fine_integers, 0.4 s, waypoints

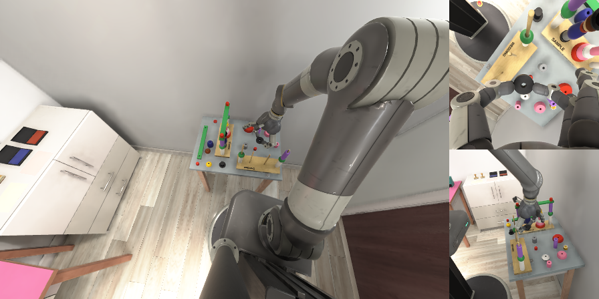R 470 129 190, -14 14 -98, 68 74 1, 33, tips 0 -30 158, 30 106 171, 0 26 160, -30 105 171. Camera 2 177 870, 46 15 -88, 31 -95 0
47001,12891,18983,-10697,-27519,-1179,3257,0,-2992,15798,3034,10566,17077,0,2596,16015,-3034,10473,17106

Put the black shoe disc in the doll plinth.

41559,14142,20030,-6823,-28578,-695,1784,0,-2727,15702,3034,10550,17085,0,2257,15820,-3034,10482,17097
